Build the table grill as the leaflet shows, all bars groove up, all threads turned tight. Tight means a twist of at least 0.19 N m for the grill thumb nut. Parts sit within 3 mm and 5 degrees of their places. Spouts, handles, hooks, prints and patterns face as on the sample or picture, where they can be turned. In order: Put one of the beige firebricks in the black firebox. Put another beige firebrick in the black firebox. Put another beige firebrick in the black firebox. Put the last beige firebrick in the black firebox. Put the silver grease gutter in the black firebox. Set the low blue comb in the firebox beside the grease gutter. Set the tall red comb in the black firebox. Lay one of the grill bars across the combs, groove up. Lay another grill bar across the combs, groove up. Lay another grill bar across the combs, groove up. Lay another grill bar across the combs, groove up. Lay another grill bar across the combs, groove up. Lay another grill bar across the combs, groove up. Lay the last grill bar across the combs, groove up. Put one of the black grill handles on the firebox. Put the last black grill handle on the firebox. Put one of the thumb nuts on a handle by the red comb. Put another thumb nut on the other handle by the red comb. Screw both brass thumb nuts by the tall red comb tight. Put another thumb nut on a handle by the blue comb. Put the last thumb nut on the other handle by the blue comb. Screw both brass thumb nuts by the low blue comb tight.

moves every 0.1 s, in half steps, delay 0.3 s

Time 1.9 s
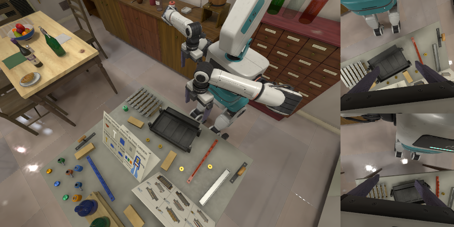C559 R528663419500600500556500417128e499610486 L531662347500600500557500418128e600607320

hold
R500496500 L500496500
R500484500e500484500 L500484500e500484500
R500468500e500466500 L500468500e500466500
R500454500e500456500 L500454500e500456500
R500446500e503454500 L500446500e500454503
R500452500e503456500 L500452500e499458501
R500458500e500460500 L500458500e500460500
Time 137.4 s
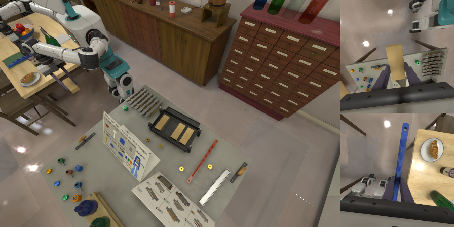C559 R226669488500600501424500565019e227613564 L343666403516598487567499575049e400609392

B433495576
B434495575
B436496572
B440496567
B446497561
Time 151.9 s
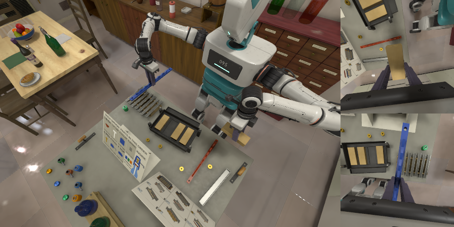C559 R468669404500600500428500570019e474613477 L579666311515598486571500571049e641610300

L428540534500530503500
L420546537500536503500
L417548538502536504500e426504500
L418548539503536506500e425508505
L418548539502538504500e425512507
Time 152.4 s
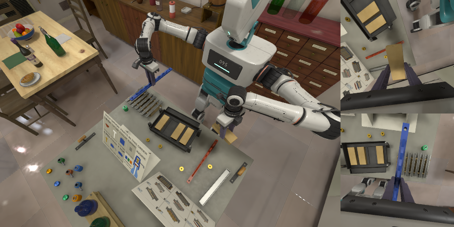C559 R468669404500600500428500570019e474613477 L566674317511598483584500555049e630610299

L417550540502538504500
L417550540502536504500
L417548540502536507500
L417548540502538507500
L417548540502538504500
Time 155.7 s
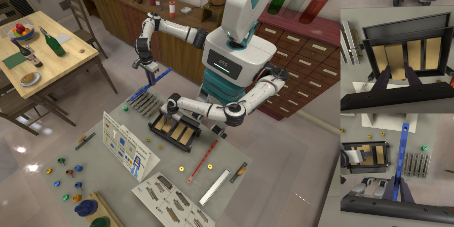C559 R468669404500600500428500570019e474613478 L492720353483598491583510446049e567635324

L503534500
L501530501
L501520501
hold
hold
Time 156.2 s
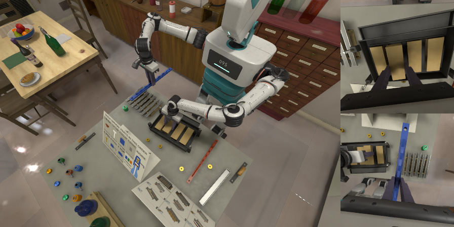C559 R468669404500600500428500570019e474613478 L492725352483598491583510445049e567638324

hold
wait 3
L500502500
L499506501500498500500
L499512501
L500512500
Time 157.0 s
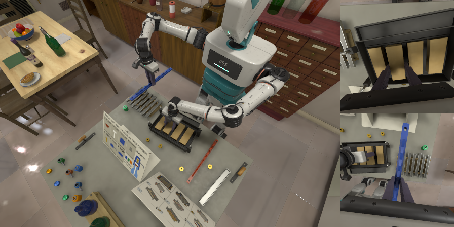C559 R468669404500600500428500570019e474613478 L492728353483598491583510445049e567640325

L501508496
L501504493
L501506496496500496500
L500508500488500492500
L499508501488500492500
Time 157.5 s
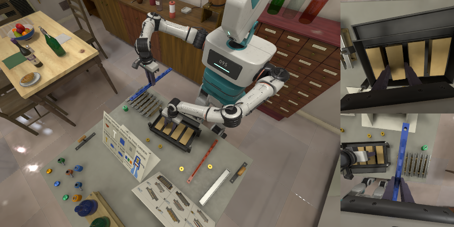C559 R468669404500600500428500570019e474613478 L492731352483598491583509446049e567641325

L499506501491500495500
hold
hold
L501498501500500500500
hold
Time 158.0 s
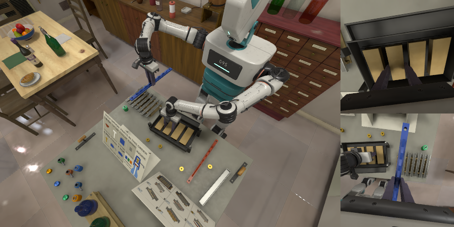C559 R468669404500600500428500570019e474613478 L491733352489598483584500445049e563642331

L500500500500500500510
L500500500500500500509
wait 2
L501498501
L501480501
L501460499500498500493
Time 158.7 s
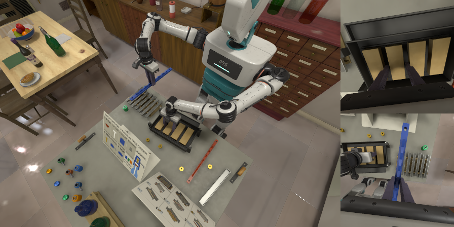C559 R468669404500600500428500570019e474613478 L491733352489598483584500445059e563642332

L507446490500492500500
L516444479501482499500
L524456468503472500500
L530470462503466500500
L532480459501464499500
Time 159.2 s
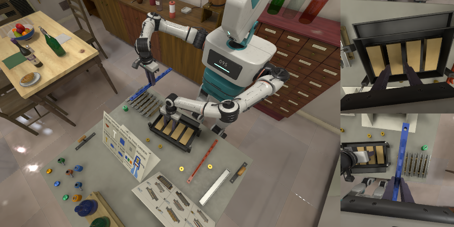C559 R468669404500600500428500570019e474613478 L493724351489598483586500449051e563638330

L531482458501464499500
L531482458503464500500
L532482459503464500500
L532482459503464500500
L532482459503464500500
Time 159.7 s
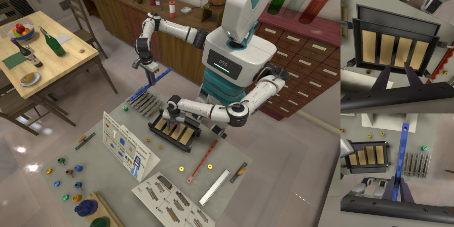C559 R468669404500600500428500570019e474613478 L500717340495598482598501479051e569633322

L531482458503464500500
L531484460503464497500
L531484460503464497500
L532482459503464500500
L532482459503464500500
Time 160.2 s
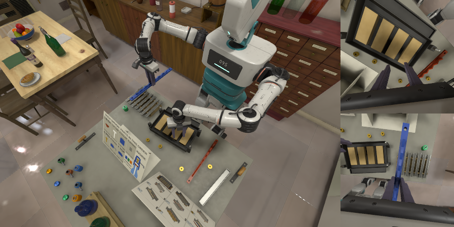C559 R468669404500600500428500570019e474613478 L509712329501599485599501513051e577630314

L529482459503464500500
L529488459503464500500
L531494460501464501500
L531498460501464501500
L531498460501464501500
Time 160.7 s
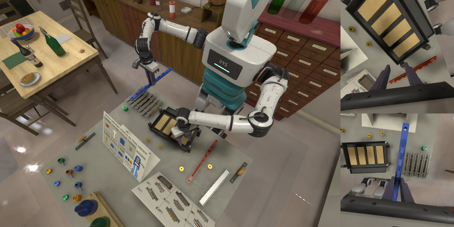C559 R468669404500600500428500570019e474613478 L517707318506599489589500546051e585628308

L531500458501464501500
L529504459501464501500
L531508460501464501500
L531510460501464501500
L529510459501464501500e526498489
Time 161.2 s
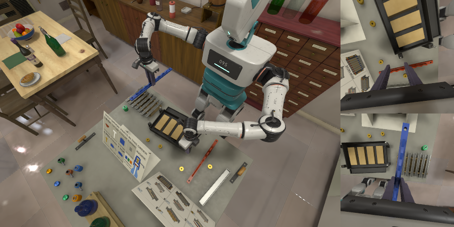C559 R468669404500600500428500570019e474613478 L526707307507599493568500574051e594628303

L529512459500464503500
L529512459500464503500
L529512459500464503500
L529512459499464501500
L529512459499464501500
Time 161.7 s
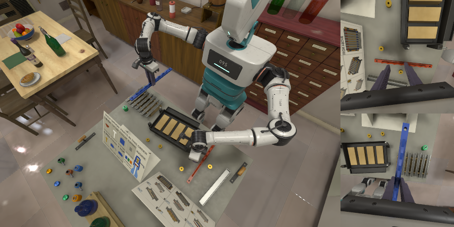C559 R468669404500600500428500570019e474613478 L534710296507600496539501592051e602628299

L529512459500464503500
L528512458500464503500
L528512458500464503500
L529512459499466501500
L529512459499464501500
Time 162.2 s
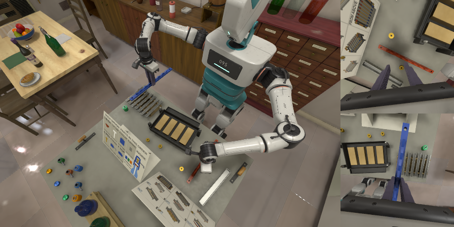C559 R468669404500600500428500570019e474613478 L542713284506600499505501600051e610630297

L529512459499464504500
L528512458499464504500
L528512458499464501500
L529512459499464501500
L529512459499464501500
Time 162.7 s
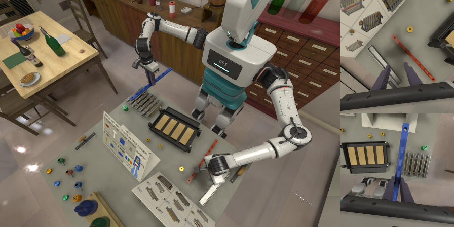C559 R468669404500600500428500570019e474613478 L550717273503600500471501596051e617633295

L529512459499466504500
L525512464499468504500
L520508469499476501500
L513506480500484500500
L507502490500492500500
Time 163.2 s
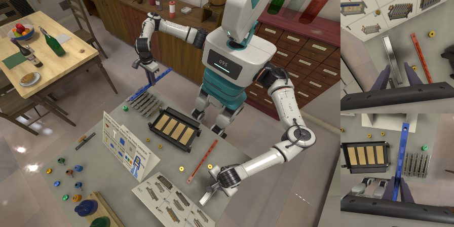C559 R468669404500600500428500570019e474613478 L557720262501600500441500581051e622635295

hold
hold
hold
hold
hold
hold
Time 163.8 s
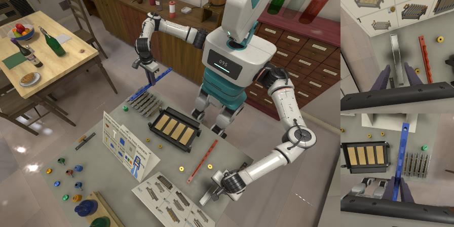C559 R468669404500600500428500570019e474613478 L560721258500600500433500574051e623636295

L499516501
L499532501
L499548501
L499556499499498501500
L499550499
L500536500
L500518500
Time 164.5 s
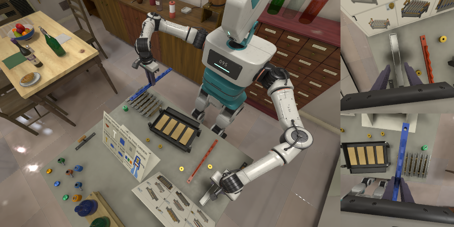C559 R468669404500600500428500570019e474613478 L559727258500600500433500574051e621639295

hold
L500500500
hold
L500502500
L500510500
L503520500
L501522499500502500500
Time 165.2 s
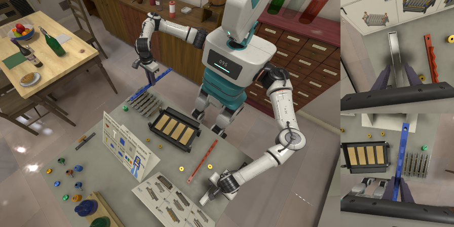C559 R468669404500600500428500570019e474613478 L559735258500600499432500574051e620643295

L500518500
L499510501e496500502
L500504500e493496499
hold
L501500501501500501460
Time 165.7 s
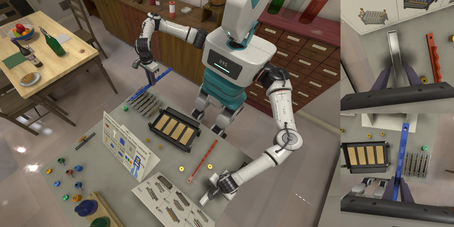C559 R468669404500600500428500570019e474613478 L559740258500600500433500574051e618645296

L503500500500500500460
L501500499500500500460
hold
L500500500500500500462
hold
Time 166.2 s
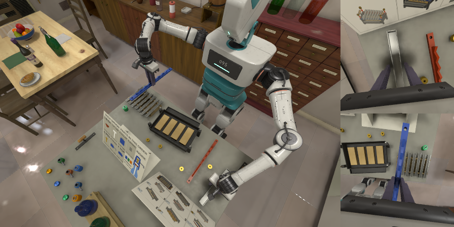C559 R468669404500600500428500570019e474613478 L559740258500600500433500574051e618644296

hold
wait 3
L500480503
L498462509500502500500
L487442529500510500500
L478430553500516500500
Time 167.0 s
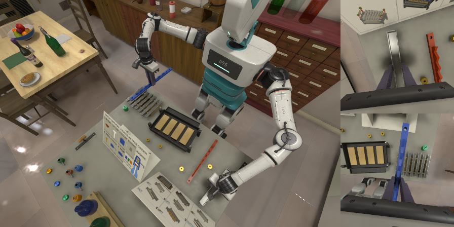C559 R468669404500600500428500570019e474613478 L559740258500600500433500574031e618644296

L470430571500522500500
L469438581501526501500
L470444583503526500500
L467444584501526499500
L465442585500526500500
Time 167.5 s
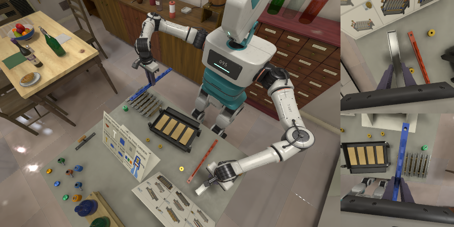C559 R468669404500600501428500570019e474613477 L554726271500600499444501583031e622637295

L468444585500526500500e483468504
L470444583503526500500
L470444583503528500500
L465448585500528500500
L466456588500528500500
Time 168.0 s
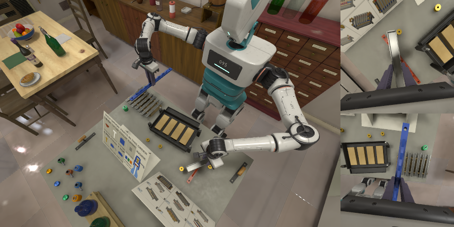C559 R468669404500600501428500570019e474614477 L546712293500600499466501594031e620629295

L464474592500528500500
L464488595500530500500
L465496598500530500500
L463496596501530501500e435492524
L463496596503532500500e433492528
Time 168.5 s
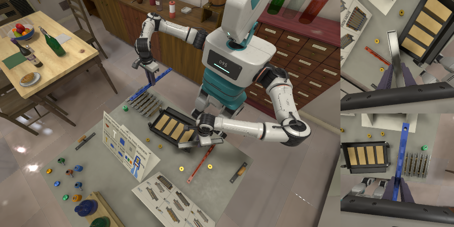C559 R468669404500600501428500570019e474614477 L536702317500600499492501600031e610624298

L464496595501532499500
L466496596500530500500
L463494596500530500500
L463496596500530500500
L464500595501530501500
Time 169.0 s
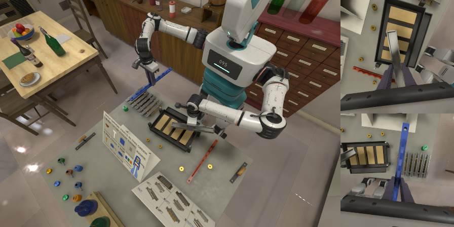C559 R468669404500600501428500570019e474613477 L526702343500600500522500598031e592623305

L468520585501526501500
L473542571500522500500
L480560555500518500500
L485564540501514501500
L492554523
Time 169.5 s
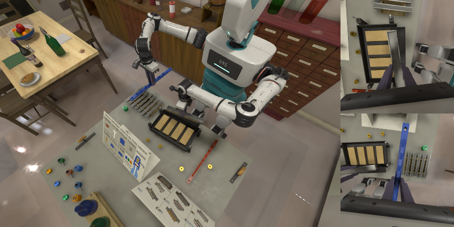C559 R468669404500600500428500570019e474613477 L516705368500600500547500588031e574625318

L499538510500502500500
L501518501
hold
L500496500
hold
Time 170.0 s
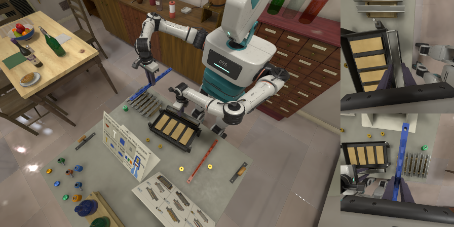C559 R468669404500600500428500570019e474613478 L514720376500600500555500584031e567634325

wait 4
L501502499
L503508500499502501500
L503512500
L503512500
L500512500
L500510500
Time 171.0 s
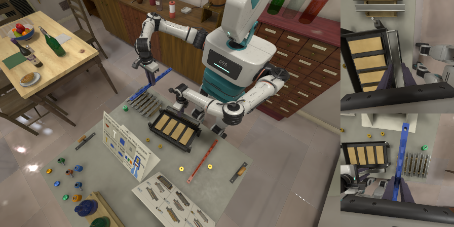C559 R468669404500600500428500570019e474613478 L514722376499600500555500583031e566635325

L500504500
hold
hold
L500502500500500500510
L500502500500500500509
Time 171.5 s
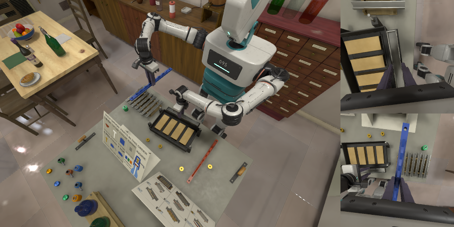C559 R468669404500600500428500570019e474613478 L514726376500600500555500583031e566637326

hold
hold
R506500497500504500500 L503490500
R511506491500510500500 L504470498
R519512482500518500500 L508458486500508500504
R529520475500524500500 L516460468500520500500
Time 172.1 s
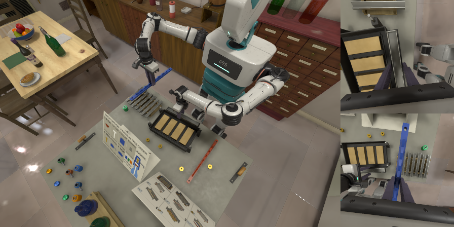C559 R468669404500600500428500570019e474613478 L514726376500600500555500583040e566638326

R534526469500530500500 L522472452500528500500
R537528466500532500500 L525484447500534500500
R537528466500534500500 L526492445500536500500
R538528467499534499500e499492466 L527496444500536500500e541488464
R538528467499534499500 L527496441499536499500
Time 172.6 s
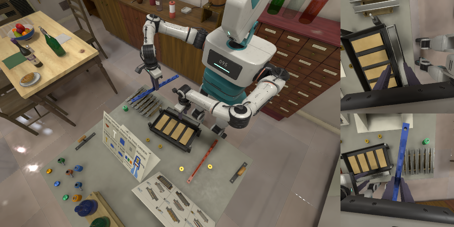C559 R475675398500600501446499584019e473614473 L517717368499600500568501573044e571632320

R538528467500534500500 L527496441499536499500
R538530467500534500500 L527498444501536499500
R537530466500534500500 L527496444500536500500
R537528466499534499500 L527496444499536499500
R537528466499534499500 L527498441499536499500
